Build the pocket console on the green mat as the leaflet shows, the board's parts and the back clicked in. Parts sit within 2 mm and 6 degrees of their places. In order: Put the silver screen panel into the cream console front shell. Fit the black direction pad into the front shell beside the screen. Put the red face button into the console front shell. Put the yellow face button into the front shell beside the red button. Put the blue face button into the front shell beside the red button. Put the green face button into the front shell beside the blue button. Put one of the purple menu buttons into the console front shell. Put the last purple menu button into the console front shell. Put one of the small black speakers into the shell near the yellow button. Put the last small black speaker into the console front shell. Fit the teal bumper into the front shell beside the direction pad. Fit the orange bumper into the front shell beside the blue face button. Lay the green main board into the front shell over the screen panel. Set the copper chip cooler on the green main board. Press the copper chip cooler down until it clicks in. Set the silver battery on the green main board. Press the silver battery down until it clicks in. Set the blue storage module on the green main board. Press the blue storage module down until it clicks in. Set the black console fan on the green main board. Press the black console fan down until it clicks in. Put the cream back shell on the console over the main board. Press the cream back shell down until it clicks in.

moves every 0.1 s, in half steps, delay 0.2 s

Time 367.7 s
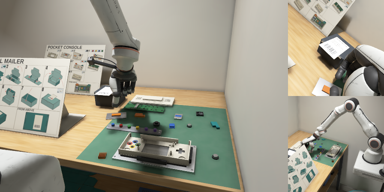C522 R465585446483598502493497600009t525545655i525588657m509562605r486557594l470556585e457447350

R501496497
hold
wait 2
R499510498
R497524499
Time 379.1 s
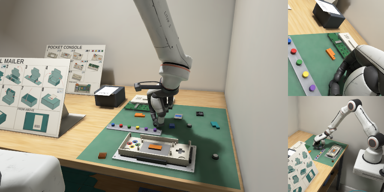C522 R509597424500600503478497598000t524552656i526580658m509562605r486557593l470555585e478454343

Rt501506498i501494498m500500495r500500496l501501496
Rt500499502i500501502m499500504r500500503l500499503
Rt500501503i500499503l500499504
Rt499502502i500498502
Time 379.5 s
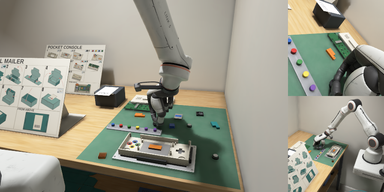C522 R509598424500600503478497598000t525557652i527575654m509562600r486557589l470556580e478454343

Rt499500500i499500500
R499492498t500504498i500497498m500500499r500500499l500501499
R499478498t501507497i501494497m500500495r500500496l501500496
R503460490500506500500t501508497i501492497l501501496
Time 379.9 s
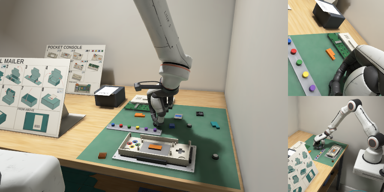C522 R509597424500600503478497598000t524557655i526576656m509562605r486557593l470555584e478454343

R507452474500518500500t501507497i501493497m500500495r500500496l501501496
R508460467500522500500m500500496r500500496l501501496
Rm500500496r499500496
Rm500500496r499501496l500501497
